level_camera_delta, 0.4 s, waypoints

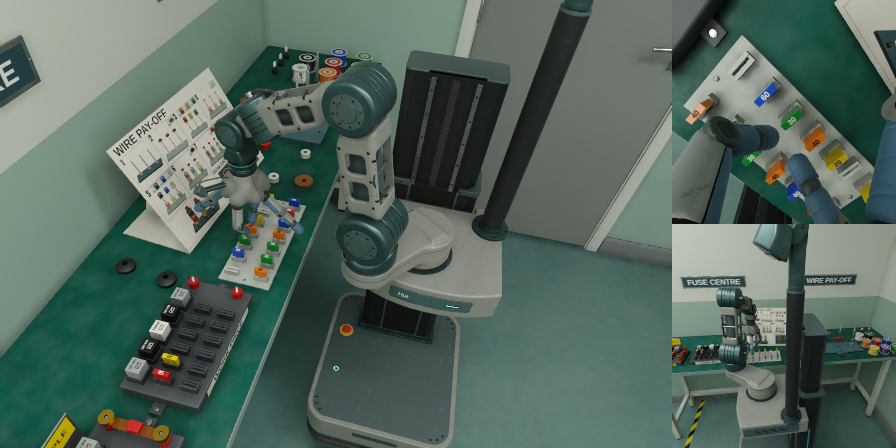R -168 776 788, 0 100 0, 25 0 97, 19, tips 0 -19 158, 124 0 138, 0 19 157, -124 0 138. Base. Camera 869, 3 70 71, 100 -5 0

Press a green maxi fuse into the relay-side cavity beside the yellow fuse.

R487532503500500500501t500501499i500500500m500500500r500500499 B500500500
